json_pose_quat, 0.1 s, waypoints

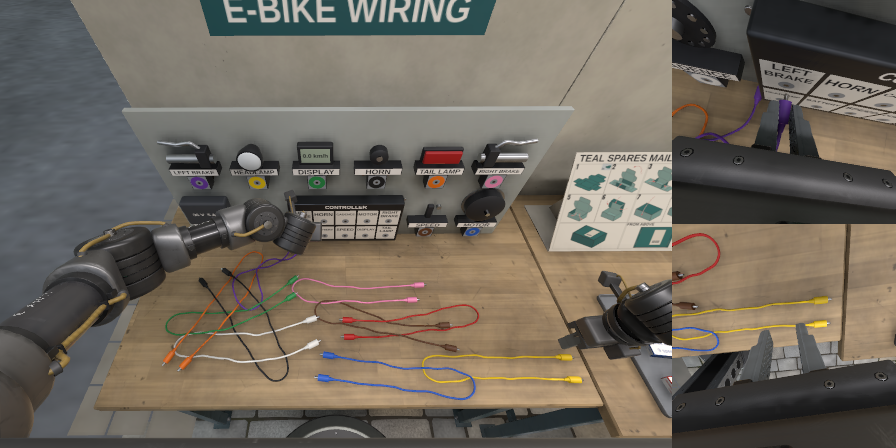R 324 -490 954, 10 1 -99, 10 -99 0, 28. L 639 93 921, 63 3 -77, 0 -100 -4, 14. Base. Head 0 52. Camera 126 -1 1595, 62 0 -78, 0 -100 0
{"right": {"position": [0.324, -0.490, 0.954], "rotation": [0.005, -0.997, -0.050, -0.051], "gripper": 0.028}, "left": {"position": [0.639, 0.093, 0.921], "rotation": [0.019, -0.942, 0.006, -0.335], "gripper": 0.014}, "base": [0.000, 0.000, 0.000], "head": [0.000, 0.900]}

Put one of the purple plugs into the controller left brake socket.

{"right": {"position": [0.324, -0.490, 0.955], "rotation": [0.003, -0.998, -0.044, -0.051]}, "left": {"position": [0.655, 0.098, 0.921], "rotation": [0.018, -0.942, 0.009, -0.334], "gripper": 0.000}, "head": [-0.015, 0.906]}
